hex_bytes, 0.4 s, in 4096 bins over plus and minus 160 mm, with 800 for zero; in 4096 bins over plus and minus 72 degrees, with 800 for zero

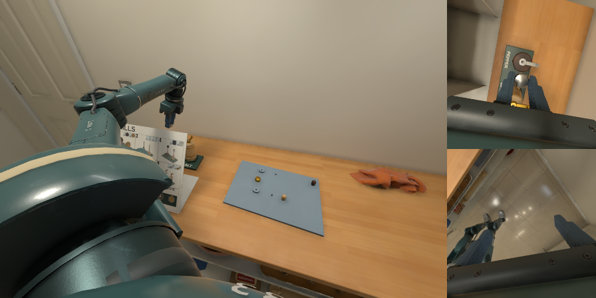R 636 187 -239, 0 100 0, 68 0 -73, 110. L -245 352 661, -32 94 9, 28 1 96, 24. Base. Head 47 37. Camera 1440, 0 60 80, 100 0 0

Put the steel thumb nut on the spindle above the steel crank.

8008008008008008000007FC8089DE800800800D95800800800800800
